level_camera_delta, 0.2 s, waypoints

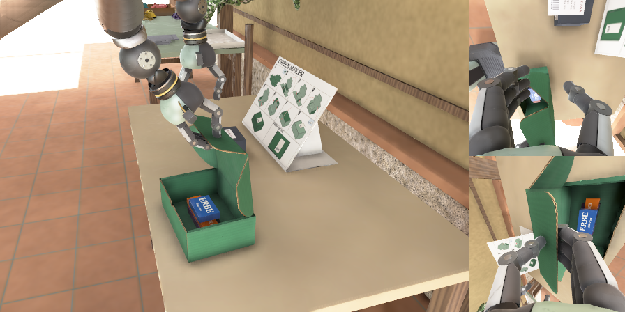R -45 368 791, 55 80 24, -73 60 -32, 0, tips 0 -10 143, 23 7 147, 0 8 146, -23 8 146. L -82 356 1018, 9 100 3, 98 -9 19, 56, tips 0 37 144, 23 -36 147, 0 -36 146, -23 -36 147. Base. Camera 631, 1 47 88, 100 -1 0

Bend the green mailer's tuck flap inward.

R496510496499500502503t500496501i500501499m500500499r500501499 L498498500500500500501t500500500i500500500m500500500r500500500 B500500500
